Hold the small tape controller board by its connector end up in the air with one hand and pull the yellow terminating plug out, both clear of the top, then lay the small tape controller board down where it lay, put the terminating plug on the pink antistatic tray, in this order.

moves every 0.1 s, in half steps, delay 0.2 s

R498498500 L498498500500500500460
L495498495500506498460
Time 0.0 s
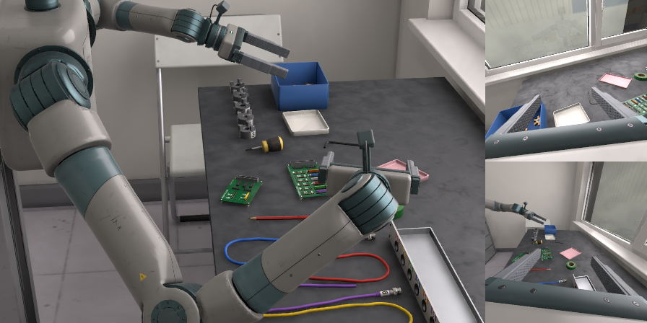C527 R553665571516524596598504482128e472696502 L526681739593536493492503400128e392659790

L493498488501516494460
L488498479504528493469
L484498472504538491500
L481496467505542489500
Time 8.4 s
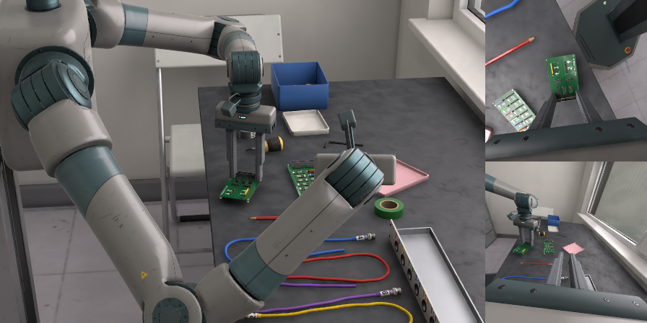C527 R547667579515538591599493487016e473694501 L498719659501600500404500529049e484662742

R447508562460488478500 L547464439477470474500
R447508562460490478500 L550474436476468472500
R447508562460490478500e550470522 L550480434474468471500
R447508562460488478500 L550480436476466470500
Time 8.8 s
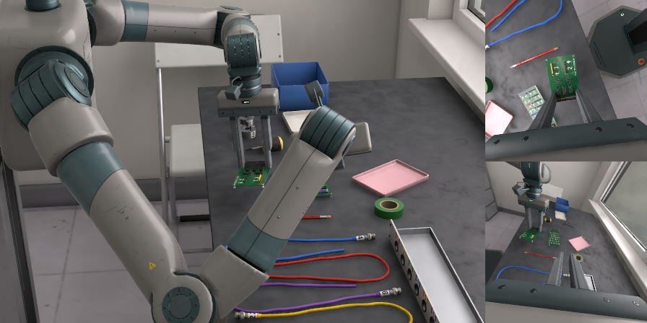C527 R539669589515556581598479496016e477689500 L505709652512599492402513516049e487657740

R447506562460488478500 L552480434476468470500
R447506560460488478500 L552478436476468470500
R449508560460488478500e571452549 L548480441476470472500
R451512562462488479500e572440552 L541482448479472475500
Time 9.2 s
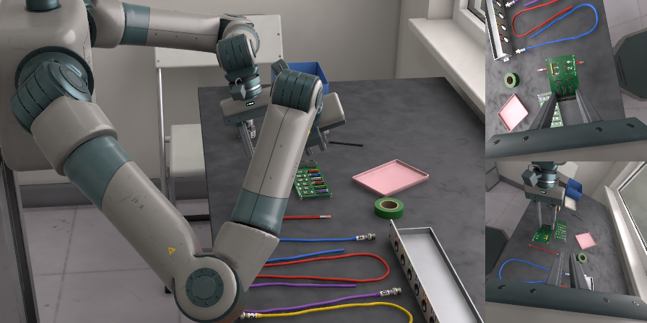C527 R530671599519571568594467508016e485683504 L513706641530594483405530494049e489660735

R465530564465490482500e564458560 L529486462484480482500
R485558564472492487500e544494559
R503574556483496492500 L506494491495496495500
R512574546
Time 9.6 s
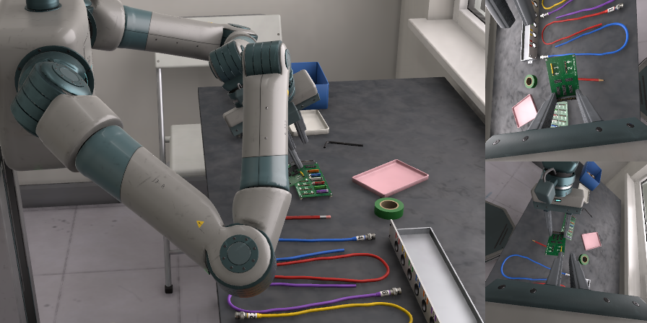C527 R523673609525582552589459522016e497675512 L521704632546586479412541476049e491665728

R512556529
R507532516
L498498501
hold
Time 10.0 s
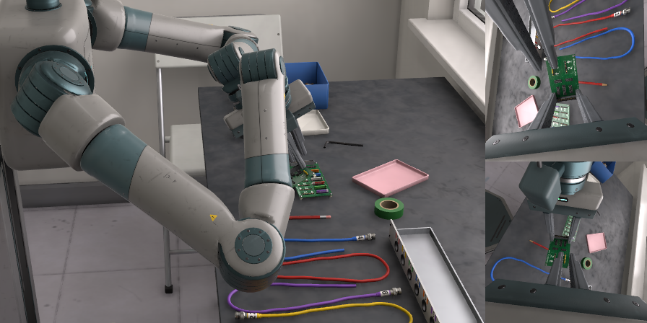C527 R524685617527585546587458527016e499679519 L522703631548585478413542473049e491666728

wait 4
R498496501
R498494501
hold
hold
